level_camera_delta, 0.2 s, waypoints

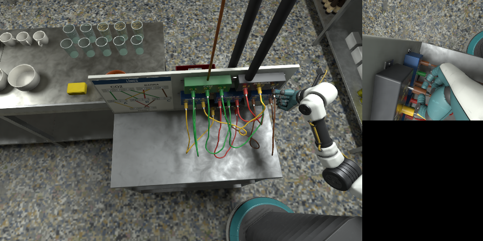R 393 870 457, -79 45 42, 50 87 0, 3, tips 17 34 107, 18 57 108, 7 45 63, -11 43 56, -22 42 50. Base. Camera 2003, -1 93 36, 100 1 0

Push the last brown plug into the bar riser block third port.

R501498506499499500497t502521486i505478483m500500500r500500500l500500500 B500500500
